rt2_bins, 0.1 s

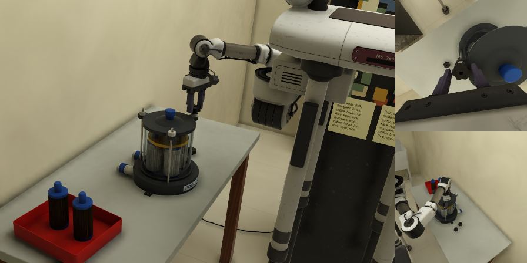R 544 -152 261, 1 -1 -100, 25 97 0, 47. Base. Camera -6 1224 880, 32 -84 -43, -91 -40 9

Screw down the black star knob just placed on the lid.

0 128 128 128 127 127 170 239 128 128 128
